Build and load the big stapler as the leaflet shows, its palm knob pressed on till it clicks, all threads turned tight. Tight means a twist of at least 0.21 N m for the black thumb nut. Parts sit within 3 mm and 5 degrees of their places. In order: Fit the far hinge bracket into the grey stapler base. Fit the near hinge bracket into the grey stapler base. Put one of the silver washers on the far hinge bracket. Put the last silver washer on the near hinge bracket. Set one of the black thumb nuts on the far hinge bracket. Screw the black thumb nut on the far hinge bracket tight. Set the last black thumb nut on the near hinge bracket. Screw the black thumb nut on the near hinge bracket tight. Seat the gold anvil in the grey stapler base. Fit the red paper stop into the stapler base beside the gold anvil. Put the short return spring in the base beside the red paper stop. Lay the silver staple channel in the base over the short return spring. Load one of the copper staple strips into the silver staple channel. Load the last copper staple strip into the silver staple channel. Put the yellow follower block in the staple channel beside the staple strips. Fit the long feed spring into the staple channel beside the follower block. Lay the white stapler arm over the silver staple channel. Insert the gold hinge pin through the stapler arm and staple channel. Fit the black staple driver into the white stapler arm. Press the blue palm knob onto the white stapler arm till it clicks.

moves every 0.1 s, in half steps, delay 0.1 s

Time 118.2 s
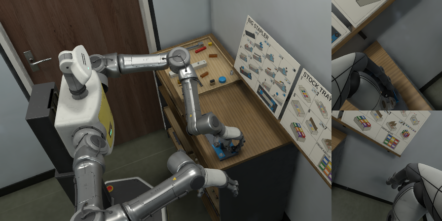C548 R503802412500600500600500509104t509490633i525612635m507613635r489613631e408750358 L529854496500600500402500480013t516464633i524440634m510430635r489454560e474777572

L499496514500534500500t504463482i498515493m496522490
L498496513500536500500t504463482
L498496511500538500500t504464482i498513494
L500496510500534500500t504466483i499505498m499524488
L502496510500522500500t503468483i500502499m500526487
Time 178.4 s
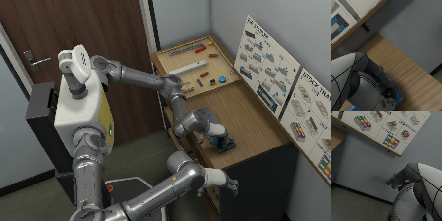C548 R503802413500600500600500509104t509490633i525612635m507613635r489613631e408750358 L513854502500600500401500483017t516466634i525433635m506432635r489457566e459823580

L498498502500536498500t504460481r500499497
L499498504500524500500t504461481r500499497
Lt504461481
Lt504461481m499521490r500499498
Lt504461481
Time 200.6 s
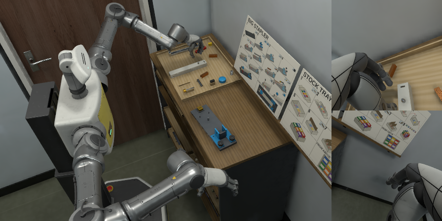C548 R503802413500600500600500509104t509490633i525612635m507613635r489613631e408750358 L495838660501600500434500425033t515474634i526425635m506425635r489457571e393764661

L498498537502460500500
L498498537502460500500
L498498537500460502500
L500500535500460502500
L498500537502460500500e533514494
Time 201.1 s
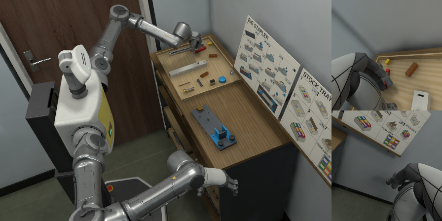C548 R503802413500600500600500509104t509490633i525612635m507613635r489613631e408750358 L496838669500600499462500408033t515474634i526425635m506425635r489457571e399768660

Re506502499 L498502537502460500500e535512490
L498504537500460500500
L498508535500460500500
L500506535502460500500
L498510535502460500500
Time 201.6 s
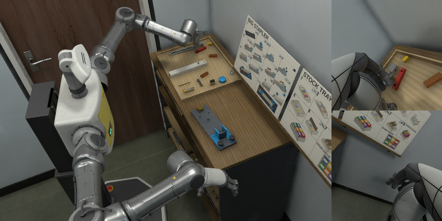C548 R503802413500600500600500509104t509490633i525612635m507613635r489613631e408750358 L496839678501600500497500400033t515474634i526425635m506425635r489457571e407772658

L498512533500460500500
L497516531500460500500
L499520529502460502500
L500526522502460502500
L499528516500462500500
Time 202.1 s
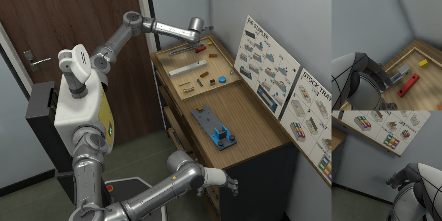C548 R503802413500600500600500509104t509490633i525612635m507613635r489613631e408750358 L496844687500600500532500405033t515474634i526425635m506425635r489457571e417779654

L497518509500476500500
L496506503
hold
L496498499502500500500
hold
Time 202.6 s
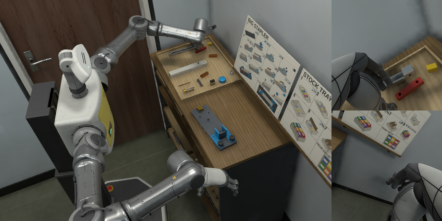C548 R503802413500600500600500509104t509490633i525612635m507613635r489613631e408750358 L496847688500600500546500411033t515474634i526425635m506425635r489457571e420781652

hold
hold
hold
L498512502500494500500
L499524504500488500500
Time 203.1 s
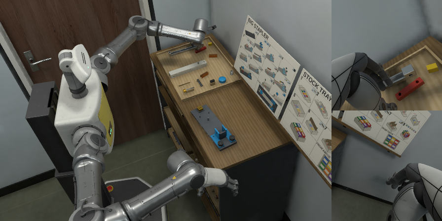C548 R503802413500600500600500509104t509490633i525612635m507613635r489613631e408750358 L496848689500600500547500412033t515474634i526425635m506425635r489457571e420782652

L498522502
hold
hold
hold
hold
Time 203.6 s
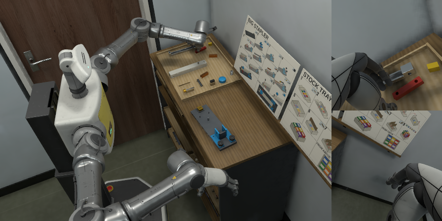C548 R503802413500600500600500509104t509490633i525612635m507613635r489613631e408750358 L496851689500600500550500414033t515474634i526425635m506425635r489457571e422784651

hold
L500500498
hold
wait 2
L501500506t501497500i500502500m500502500e511498494
L506504513t501495500i500504500m500504500
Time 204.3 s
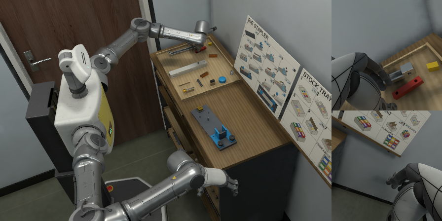C548 R503802413500600500600500509104t509490633i525612635m507613635r489613631e408750358 L496852689500600500550500414032t515474634i526426635m506425635r489457571e422784651

L509510517
L507518515t501496500i500504500m500504500
L504522509t500496499i500501500m500501500
L501522504t500501500
L498518500t500499500i500501500m500501500
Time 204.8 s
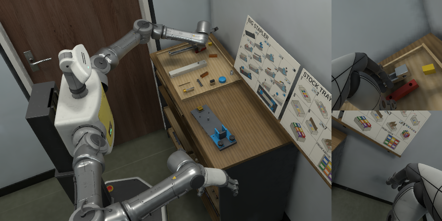C548 R503802413500600500600500509104t509490633i525612635m507613635r489613631e408750358 L498856692500600500550500414021t516467634i526430635m506430635r489457571e426787649

L498514500t500492498i499505499m500505499r500500498
L498508498t500501500i500499500m500499500r500500501
Lt500494499i499502500m500502500r500500499
Lt499504502i500498501m500499501r500500501
Lt499503501
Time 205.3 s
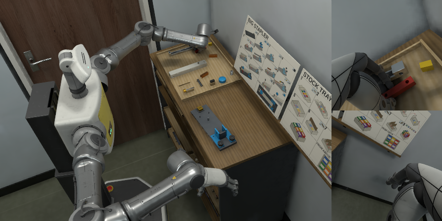C548 R503802413500600500600500509104t509490633i525612635m507613635r489613631e408750358 L498859692500600500550500414016t516464633i525432635m506432635r489457570e426788648

Lt500502501i501500500m500500501
Lt501496500i500505500m500504500
Li500505500m500505500
Lt501495500i500505500m500506500
Lt500501500i500505500m500505500
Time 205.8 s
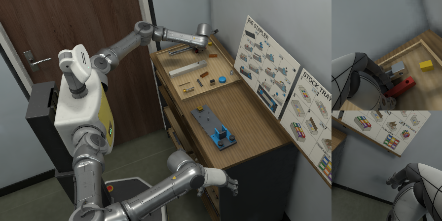C548 R503802413500600500600500509104t509490633i525612635m507613635r489613631e408750358 L498859692500600500550500414012t516464634i525435636m506435636r489457571e426788648

Lt500495498i500503499m500502498
Lt502483494i499506497m500506496r500500498
Lt503472489i498510495m500510494r500500497
Lt503472488i497512495m499512494r500500497
Lt503474489i497513495r500500497
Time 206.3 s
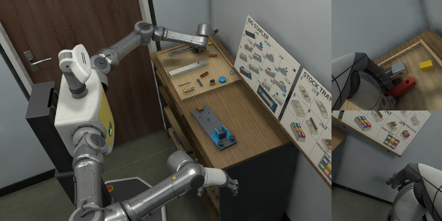C548 R503802413500600500600500509104t509490633i525612635m507613635r489613631e408750358 L498859692500600500550500414008t517461633i526437635m507437635r489456569e426788648

Lt503475489r500500497
Lt502475490r500500497
Lt502475490r500499497
L498494500t502475490r500499497
L498476500t502475489r500499497
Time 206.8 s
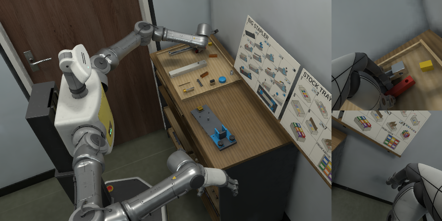C548 R503802413500600500600500509104t509490633i525612635m507613635r489613631e408750358 L498859692500600500550500414008t517461633i525436635m506437635r489456564e426788648

L498454498500502500500t502475490
L497440492500512500500t502475490r500499498
L498436486500526500500t502475490
L498440476500534500500t502475490r500498499
L498448466500538500500t502475490e465456521
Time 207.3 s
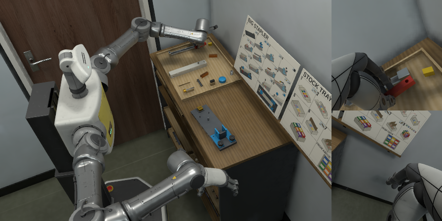C548 R503802413500600500600500509104t509490633i525612635m507613635r489613631e408750358 L498846691500600501540500408008t517461633i525436635m506437635r489454561e419780653

L500460455498540500500t502475490e464466517
L501468449498540500500t501475490e466472516
L500478445498540500500t501475490
L500484443500540498500t501475490
L500492441500540498500t501475490
